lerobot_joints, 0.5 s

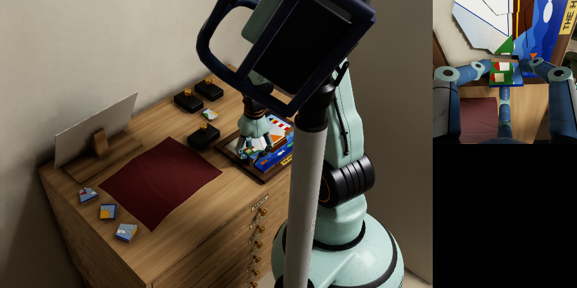R joints 15 17 134 3 25 -165, 325 -92 46, -1 0 -100, -84 55 0, 45, tips 0 -30 146, 27 15 146, -26 15 146. Torso joints 314. Base. Camera -316 697 1027, 52 -51 -69, -70 -71 0
{"j1.pos": 15.4, "j2.pos": 17.0, "j3.pos": 134.2, "j4.pos": 2.7, "j5.pos": 24.7, "j6.pos": -164.8, "grip.pos": 31, "thumb_x.pos": 0.0, "thumb_y.pos": -30.4, "thumb_z.pos": 146.0, "index_x.pos": 26.7, "index_y.pos": 15.2, "index_z.pos": 146.2, "middle_x.pos": -26.1, "middle_y.pos": 14.5, "middle_z.pos": 146.2, "t1.pos": 314.4, "forward.pos": 0.0, "left.pos": 0.0, "turn_left.pos": 0.0}

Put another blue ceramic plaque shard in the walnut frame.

{"j1.pos": 16.0, "j2.pos": 18.2, "j3.pos": 134.7, "j4.pos": 2.9, "j5.pos": 22.9, "j6.pos": -165.6, "grip.pos": 21, "thumb_x.pos": 0.0, "thumb_y.pos": -25.5, "thumb_z.pos": 144.3, "index_x.pos": 19.8, "index_y.pos": 11.5, "index_z.pos": 143.8, "middle_x.pos": -19.4, "middle_y.pos": 11.2, "middle_z.pos": 143.8, "t1.pos": 314.4, "forward.pos": 0.0, "left.pos": -0.2, "turn_left.pos": 0.0}
